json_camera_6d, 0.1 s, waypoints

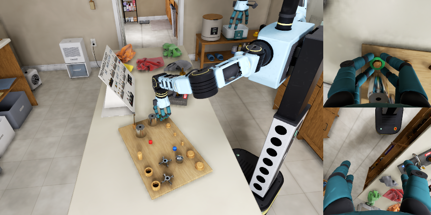R 465 -506 1294, 4 80 60, -70 45 -55, 112, tips 19 -66 131, 19 66 131, -19 66 131, -19 -66 131. L 4 46 1160, 4 80 60, 54 49 -68, 12, tips 19 14 131, 19 -15 131, -19 -14 131, -19 16 131. Base. Camera 767, -4 -80 -61
{"right": {"position": [0.465, -0.506, 1.294], "rotation": [0.709, 0.405, -0.577, -0.704, 0.450, -0.549], "gripper": 0.112, "thumb": [0.019, -0.066, 0.131], "index": [0.019, 0.066, 0.131], "middle": [-0.019, 0.066, 0.131], "ring": [-0.019, -0.066, 0.131]}, "left": {"position": [0.004, 0.046, 1.160], "rotation": [0.843, -0.350, 0.408, 0.536, 0.494, -0.685], "gripper": 0.012, "thumb": [0.019, 0.014, 0.131], "index": [0.019, -0.015, 0.131], "middle": [-0.019, -0.014, 0.131], "ring": [-0.019, 0.016, 0.131]}, "base": [0.000, 0.000, 0.000]}

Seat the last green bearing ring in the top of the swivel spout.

{"right": {"position": [0.465, -0.506, 1.294], "rotation": [0.709, 0.406, -0.577, -0.704, 0.449, -0.550], "gripper": 0.112, "thumb": [0.019, -0.066, 0.131], "index": [0.019, 0.066, 0.131], "middle": [-0.019, 0.066, 0.131], "ring": [-0.019, -0.066, 0.131]}, "left": {"position": [0.004, 0.046, 1.160], "rotation": [0.843, -0.350, 0.407, 0.536, 0.494, -0.685], "gripper": 0.000, "thumb": [0.019, 0.010, 0.130], "index": [0.019, -0.011, 0.129], "middle": [-0.019, -0.010, 0.130], "ring": [-0.019, 0.011, 0.129]}, "base": [0.000, 0.000, 0.000]}
